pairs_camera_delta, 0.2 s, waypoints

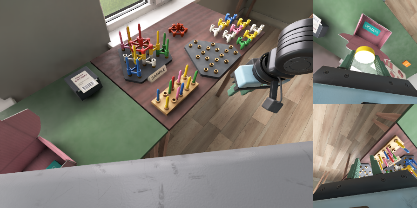R 249 -38 465, -2 29 96, -100 7 -5, 30. L -451 43 263, 0 53 85, -29 81 -50, 56. Base. Head -6 58. Camera 603, 0 -53 -85

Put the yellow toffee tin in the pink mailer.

R: position x=+0 y=+0 z=+0 | L: position x=+9 y=-12 z=+7 rotation rx=+0.0 ry=+0.8 rz=+1.3 grip=-3 | base forward=-1 left=+1 turn_left=+1.3
